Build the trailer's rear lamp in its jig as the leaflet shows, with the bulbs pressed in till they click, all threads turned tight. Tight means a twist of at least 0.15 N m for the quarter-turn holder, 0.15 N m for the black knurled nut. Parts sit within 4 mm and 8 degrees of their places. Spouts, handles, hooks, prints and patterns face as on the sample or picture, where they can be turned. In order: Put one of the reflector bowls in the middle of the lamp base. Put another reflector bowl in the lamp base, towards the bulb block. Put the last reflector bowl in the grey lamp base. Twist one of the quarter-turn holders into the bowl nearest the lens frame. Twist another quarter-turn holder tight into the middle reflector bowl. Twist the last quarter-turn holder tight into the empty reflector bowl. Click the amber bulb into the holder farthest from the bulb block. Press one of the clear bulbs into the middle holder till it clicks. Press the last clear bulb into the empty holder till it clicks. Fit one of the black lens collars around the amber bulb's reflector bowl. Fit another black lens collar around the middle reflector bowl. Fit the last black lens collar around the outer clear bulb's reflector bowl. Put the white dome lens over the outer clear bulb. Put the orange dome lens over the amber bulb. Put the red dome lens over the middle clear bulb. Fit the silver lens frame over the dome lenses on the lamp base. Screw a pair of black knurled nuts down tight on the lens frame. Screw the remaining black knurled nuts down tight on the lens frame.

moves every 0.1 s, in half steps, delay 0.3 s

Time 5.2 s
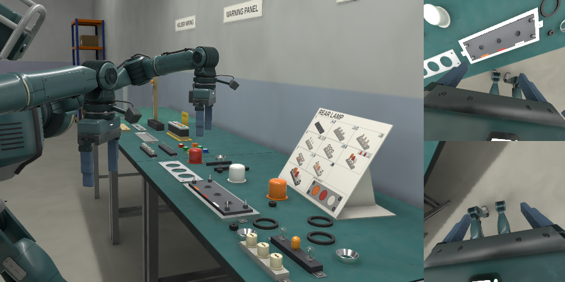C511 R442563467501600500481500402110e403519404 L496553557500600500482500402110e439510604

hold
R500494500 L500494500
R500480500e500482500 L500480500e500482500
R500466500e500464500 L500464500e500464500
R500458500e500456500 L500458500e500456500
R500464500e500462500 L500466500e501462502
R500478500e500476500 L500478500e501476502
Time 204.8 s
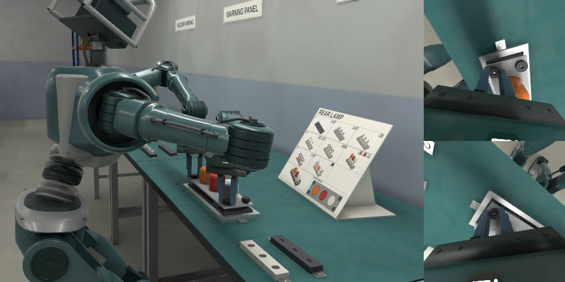C511 R513593519501600500411501546021e519539444 L488594580500600500598500478021e458513644

R500500500500612500500 L503500500500612500500
R500500500500614500500 L503500500500614500500
R500500500500614500500 L503500500500614500500e500502500
R498500501500616500500 L502500499500616500500
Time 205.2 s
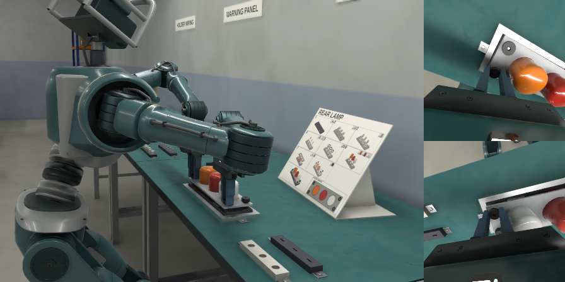C511 R513593519501600500474500597021e519540444 L488594580500600500550500413021e458513644

R498500501500596500500 L502500499500598500500
R498500501500554500500 L502500499500556500500
hold
hold
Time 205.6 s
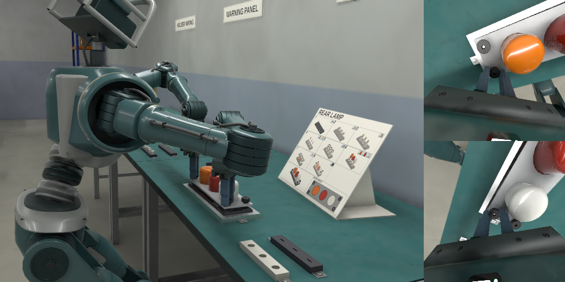C511 R513593519501600500552500585021e518542444 L488594580500600500472500404021e458514644

R500500500501506502510 L500500500499506498510
R500500500501506502506 L500500500499504498506
L500500500500504500500
hold
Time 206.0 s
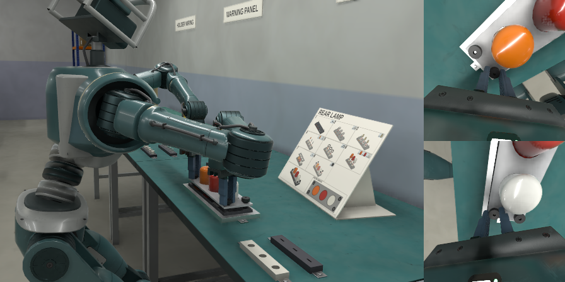C511 R513593519501600500569500572021e518542444 L488594580500600500451500413021e458515644

R500498500 L500498500
R500476500 L500476500
R500448500500498500500 L500448500500498500500
R500414497499488498500e507456502 L498416501500488500500e477450503
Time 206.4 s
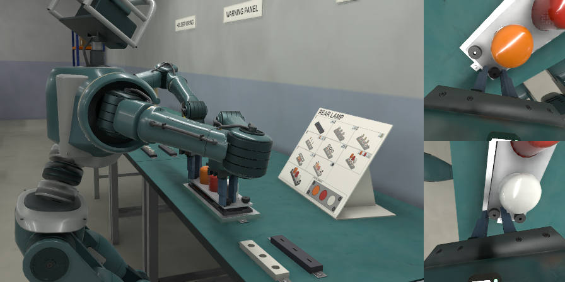C511 R513593519501600500571500570027e518542444 L489594580500600500450500414027e458515644

R502392493500476500540 L498392507500476500540e467442506
R506390475500456500540 L488390523500456500540e449444516
R512406452500438500540 L477404544500438500540e432456527
R521434427500426500540 L464434567500426500540e413474542
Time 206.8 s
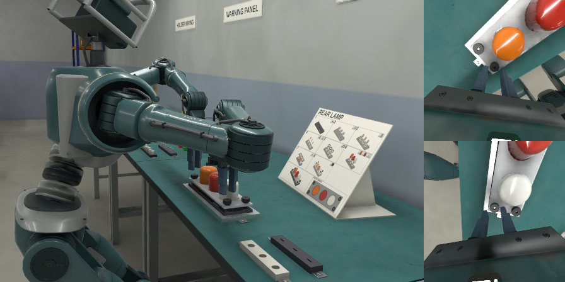C511 R513583518501600500569500573027e519538444 L489584580500600500452500412027e455509645

R526460407500420500540 L455462585500420500540e399498550
R524486409500418500540 L455486585501418502540e405514545
R521500421500418500540 L462500574501420502540e418518535
R518510442499426498533 L474510554501426502534e441512522
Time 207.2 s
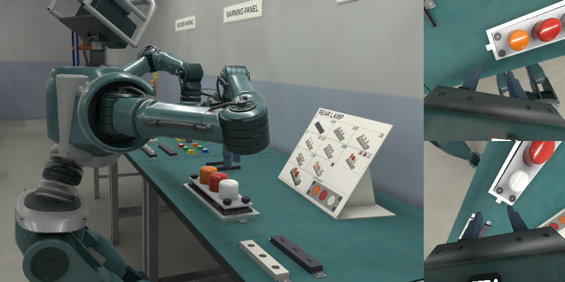C511 R516563509501600500534499594059e515529437 L484564589501600500492500400058e441500650

R511514463499436498500 L484514534500436500500
R505512481497458500500 L493510516500462500500
L498506507
R500500500500498500500 L498502501501498502500
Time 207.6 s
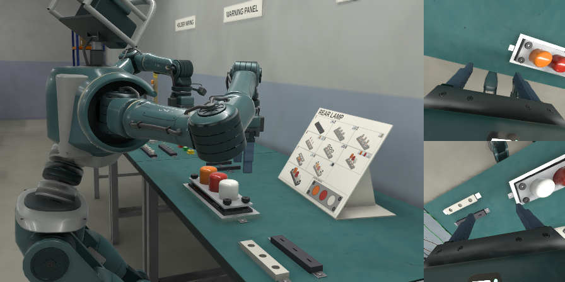C511 R520562492501600501478500597095e503530423 L476563604500600500548500412094e423503658

L500500500
hold
hold
hold
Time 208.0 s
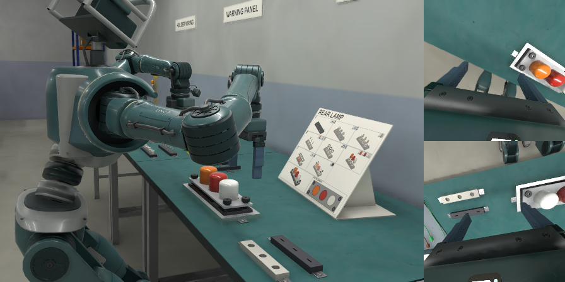C511 R521564490501600500460500592110e501530421 L475564606500600500562500422110e420504659

hold
hold
hold
hold
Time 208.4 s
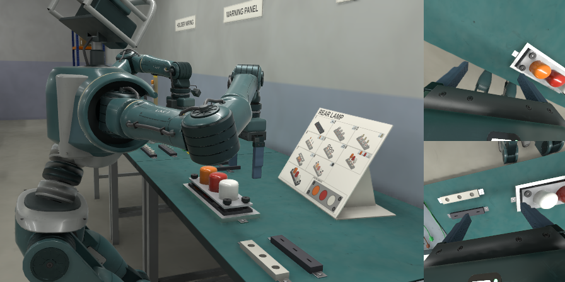C511 R521564490501600500460500592110e501530421 L475564606500600500562500422110e421504658

hold
hold
hold
hold
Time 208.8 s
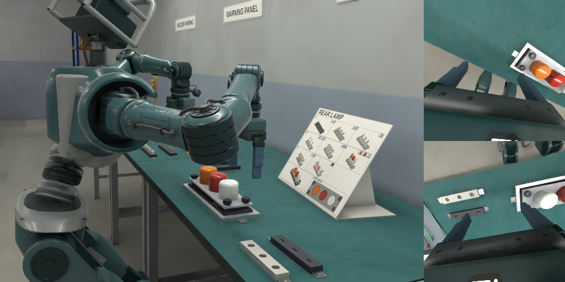C511 R521564490501600500460500592110e501530421 L475564606500600500562500422110e421504659

done
